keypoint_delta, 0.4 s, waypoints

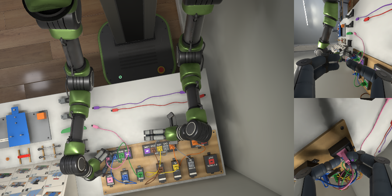R -155 1366 -165, 57 78 26, 15 -41 90, 10, tips 0 -14 129, 12 15 131, -12 11 129. L -3 1247 -58, -96 28 -9, 28 96 -5, 14, tips 0 16 129, 12 -15 130, -12 -15 130. Base. Camera 1401, 0 100 8, 100 0 0

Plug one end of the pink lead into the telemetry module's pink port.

R494482505500502496501499504t500498501i500498498m500504502 L500500500501504500499495500t500500500i500500500m500500500 B500500500
